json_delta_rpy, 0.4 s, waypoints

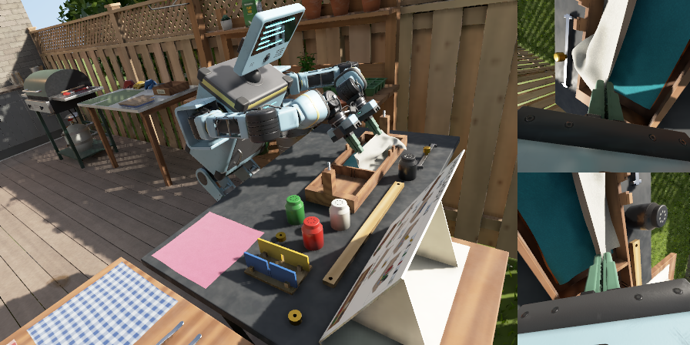R 579 17 890, 58 0 -81, 81 1 58, 2. L 579 192 887, 57 1 -82, -82 0 -57, 2. Base. Camera 1031 -992 1425, -61 64 -47, 77 62 -17

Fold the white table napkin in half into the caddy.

{"right": {"position": {"x": -28.2, "y": -1.5, "z": -17.5}, "rotation": {"roll": -0.2, "pitch": 0.1, "yaw": -0.1}, "grip": 0.01}, "left": {"position": {"x": -29.2, "y": -0.3, "z": -17.0}, "rotation": {"roll": 0.0, "pitch": 0.2, "yaw": 0.2}, "grip": 0.04}}
